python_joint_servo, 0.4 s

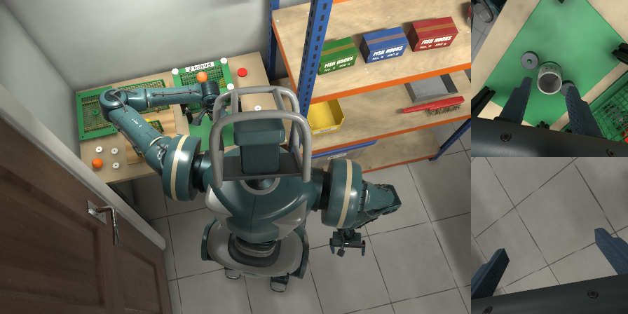R joints 22 34 -124 56 -131 32 -110, 56 -375 435, -29 -25 -92, -7 97 -24, 110. L joints 79 58 -97 125 76 -80 27, 352 215 869, 0 0 -100, 66 75 0, 44. Torso joints 396. Base. Camera -313 -57 2205, 37 12 -92, 19 -98 -5
right.servo_j([0.387, 0.590, -2.158, 0.986, -2.284, 0.559, -1.919])
right.gripper.move(0.110)
left.servo_j([1.381, 1.014, -1.698, 2.181, 1.322, -1.397, 0.477])
left.gripper.move(0.044)
torso.move(0.396)
base.move(0.000, 0.000, 0.000)

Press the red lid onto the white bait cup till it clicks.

right.servo_j([0.390, 0.594, -2.158, 0.995, -2.288, 0.562, -1.916])
left.servo_j([1.532, 1.000, -1.630, 2.162, 1.504, -1.509, 0.445])
left.gripper.move(0.055)
torso.move(0.395)
